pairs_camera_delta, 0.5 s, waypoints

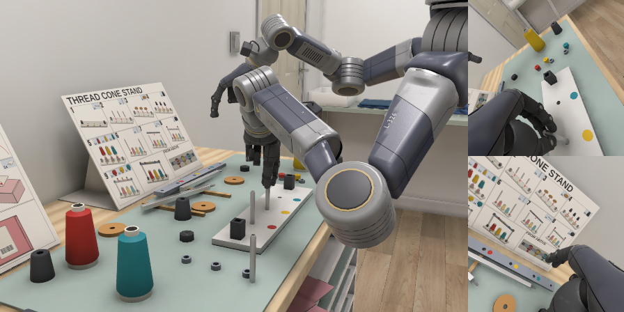R -2 -108 1149, 0 97 25, -85 -13 50, 96, tips 15 -12 123, 23 106 124, 6 106 125, -10 40 66, -21 39 60. L 74 53 944, -2 97 26, -20 25 -95, 1, tips 15 -38 124, 24 -54 125, 6 -54 125, -10 -41 60, -22 -40 54. Base. Camera 372, 0 -97 -25

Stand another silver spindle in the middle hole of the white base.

R: position x=+0 y=+0 z=+0 thumb thumb_x=+0 thumb_y=+0 thumb_z=+0 index index_x=+0 index_y=+0 index_z=+0 middle middle_x=+0 middle_y=+0 middle_z=+0 ring ring_x=+0 ring_y=+0 ring_z=+0 little little_x=+0 little_y=+0 little_z=+1 | L: position x=+0 y=+3 z=+1 rotation rx=+0.1 ry=+0.0 rz=+0.0 grip=+2 thumb thumb_x=+0 thumb_y=+2 thumb_z=+0 index index_x=+0 index_y=-2 index_z=+0 middle middle_x=+0 middle_y=-2 middle_z=+0 ring ring_x=+0 ring_y=+0 ring_z=+0 little little_x=+0 little_y=+0 little_z=+0 | base forward=+0 left=+0 turn_left=+0.0
